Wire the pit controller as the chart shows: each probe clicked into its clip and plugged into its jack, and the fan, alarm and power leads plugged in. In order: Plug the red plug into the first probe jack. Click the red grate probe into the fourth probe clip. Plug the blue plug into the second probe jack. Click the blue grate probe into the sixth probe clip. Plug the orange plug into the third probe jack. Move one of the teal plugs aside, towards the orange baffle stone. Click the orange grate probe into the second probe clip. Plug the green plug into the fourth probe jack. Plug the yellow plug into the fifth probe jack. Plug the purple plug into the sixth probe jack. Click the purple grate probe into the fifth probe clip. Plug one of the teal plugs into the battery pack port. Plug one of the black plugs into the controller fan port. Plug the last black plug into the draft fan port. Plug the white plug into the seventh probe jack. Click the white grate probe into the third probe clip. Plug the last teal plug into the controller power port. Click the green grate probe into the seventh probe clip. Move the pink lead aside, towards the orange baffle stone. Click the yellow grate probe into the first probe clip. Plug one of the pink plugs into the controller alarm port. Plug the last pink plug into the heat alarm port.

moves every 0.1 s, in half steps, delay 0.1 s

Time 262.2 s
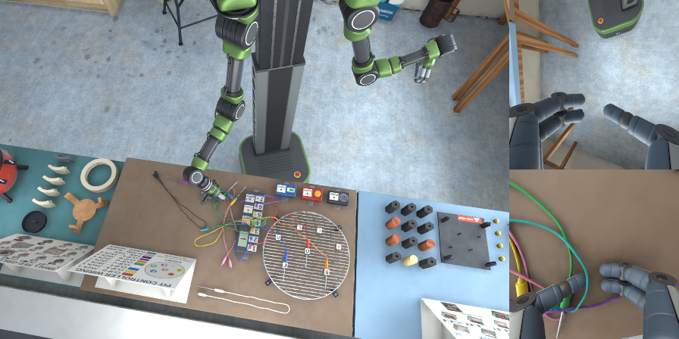C566 R452885382500600500407500537014t500484629i512515630m488515631e477798457 L706826516487596473511528595023t500521629i512480631m488481631e630795503

Rt500504501m500495500
Rt500504501i500495500m500495500
Rt500504501i500495500m500495500
Rt500504501i500495500m500495500
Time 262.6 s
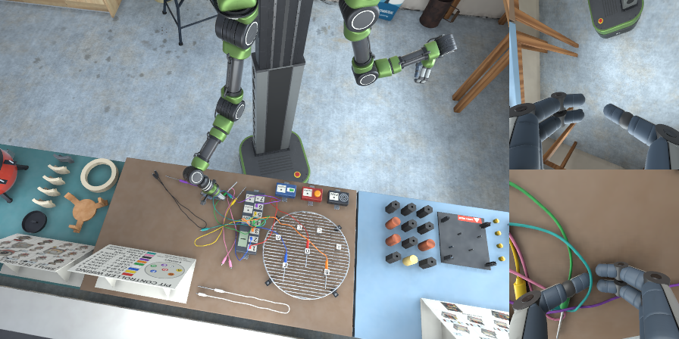C566 R452885382500600500407500537004t500489629i512510630m488510631e477798457 L706826516487596473511528595023t500521629i512480631m488481631e630795503

Rt500504501i500495500m500495500
Rt500504501i500495500m500495500
Rt500504501i500495500m500495500
Rt500504501i500495500
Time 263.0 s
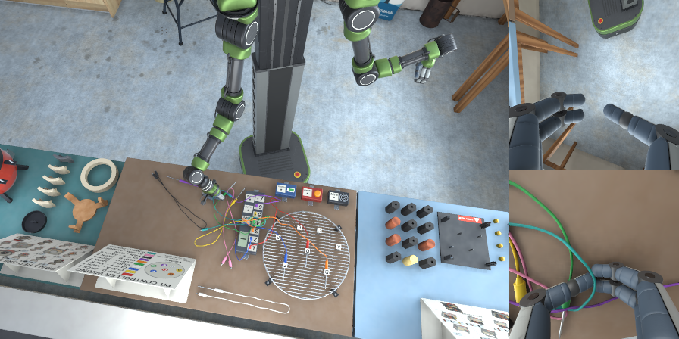C566 R452885382500600500407500537000t500494629i512505631m488504631e477798457 L706826516487596473511528595023t500521629i512480631m488481631e630795503

Rt500505500
Rt500505497i500495497m500495497
Rt500510493i500491494m500490494
Rt500513489i500488491m500487491
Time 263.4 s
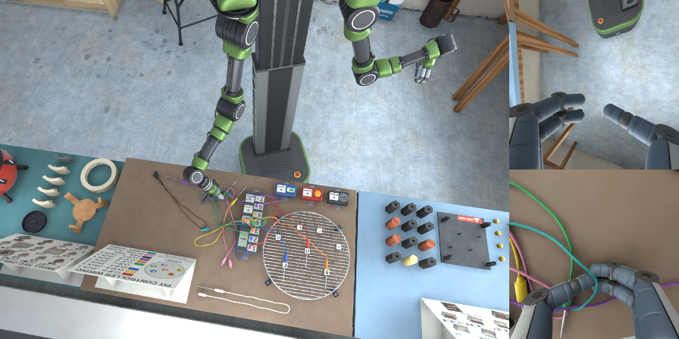C566 R452885382500600500407500537000t500496629i512503632m488503632e477798457 L706826516487596473511528595023t500521629i512480631m488481631e630795503

hold
Rt500511492i500490494
Rm500490494
R500496502
R500490500
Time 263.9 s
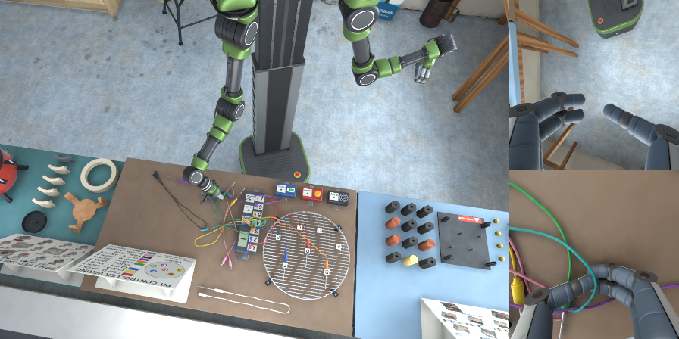C566 R452886382500600500407500537000t500498627i512501630m488500630e477798457 L706825516487596473511528595023t500521629i512480631m488481631e630795503

R498480500
R498470500
R500472502i500491494
R499480504
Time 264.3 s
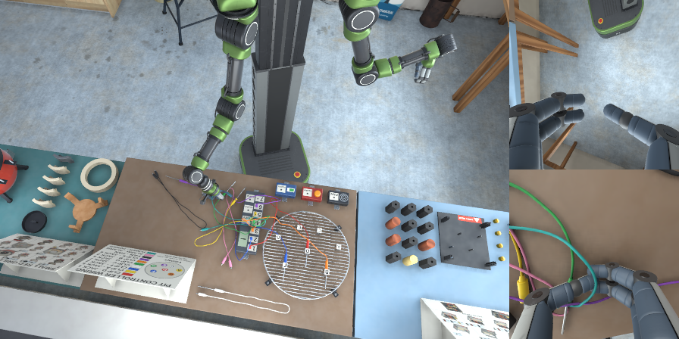C566 R452883382500600500407500537000t500498627i512501630m488500630e477798457 L706825516487596473511528595023t500521629i512480631m488481631e630795503

hold
hold
hold
hold
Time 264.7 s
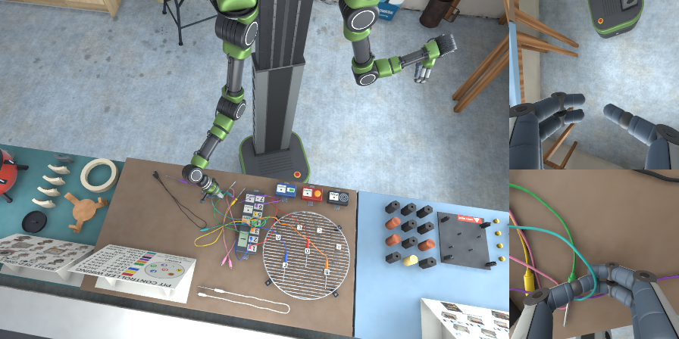C566 R452881382500600500407500537000t500498627i512501630m488500630e478799458 L706825516487596473511528595023t500521629i512480631m488481631e630795503

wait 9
R498486500500494500500
R497470497500488500500
R495448495498480501500
R495432495498472501500
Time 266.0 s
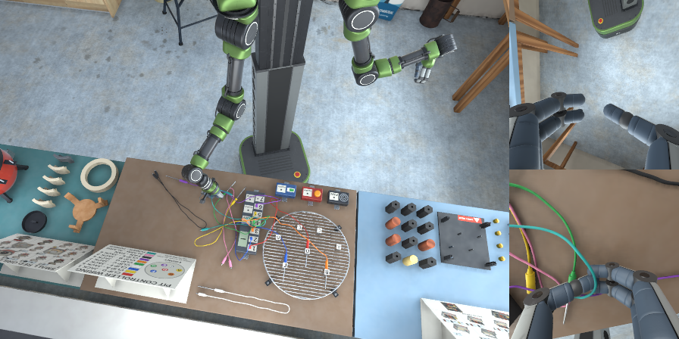C566 R452880382500600500407500536000t500498627i512501630m488500630e478799458 L706825516487596473511528595023t500521629i512480631m488481631e630795503

R495426495493464504500
R493428494490460508500
R493436494486460513500
R493442494484460514500
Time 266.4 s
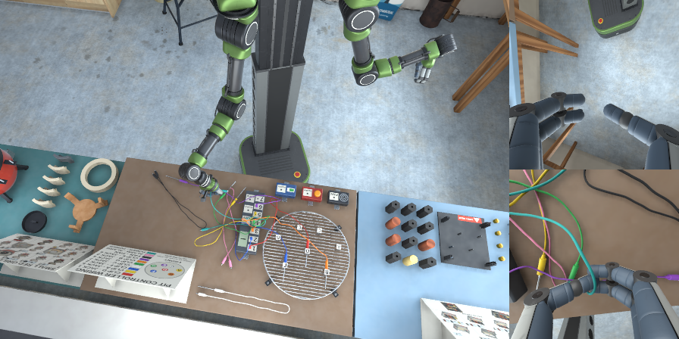C566 R451868380498600497402499517000t500498627i512501630m488500630e478799459 L706825516487596473511528595023t500521629i512480631m488481631e630795503

R493448496481460516500
R493452496480460515500
R493456496479460517500
R493458496479460517500
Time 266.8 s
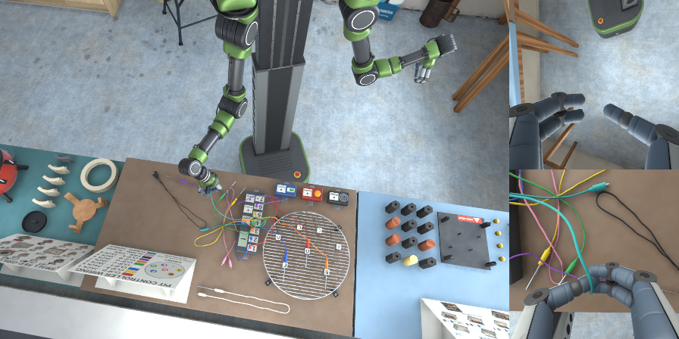C566 R450859379491599485401491496000t500498627i512501630m488500630e480799461 L706825516487596473511528595023t500521629i512480631m488481631e630795503

R491460496479462517500
R492462498481464516500
R492468498484472513500
R494476499489480510500
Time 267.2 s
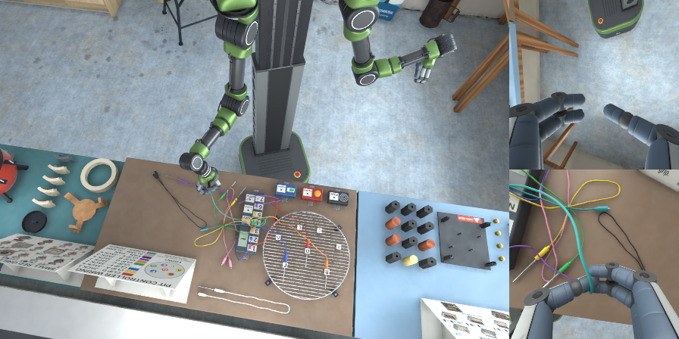C566 R449853378487595471405480476000t500498627i512501630m488500630e482800464 L706825516487596473511528595023t500521629i512480631m488481631e630795503

R496486499495488505500
hold
hold
hold
